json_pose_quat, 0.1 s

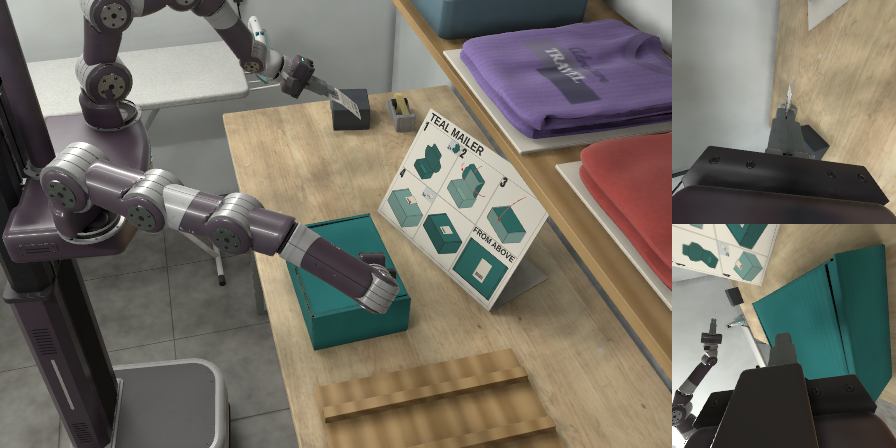R 604 -256 156, 8 82 -57, -7 -57 -82, 0. L 591 343 228, 86 2 -52, -52 -1 -86, 0. Base. Camera 411 -1274 1186, 9 75 -66, 99 -12 0
{"right": {"position": [0.604, -0.256, 0.156], "rotation": [0.463, -0.885, 0.050, -0.020], "gripper": 0.000}, "left": {"position": [0.591, 0.343, 0.228], "rotation": [0.351, -0.622, 0.609, -0.345], "gripper": 0.000}, "base": [0.000, 0.000, 0.000]}

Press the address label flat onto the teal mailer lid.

{"right": {"position": [0.605, -0.257, 0.157], "rotation": [0.464, -0.884, 0.050, -0.023]}, "left": {"position": [0.586, 0.281, 0.226], "rotation": [0.353, -0.628, 0.601, -0.347]}}
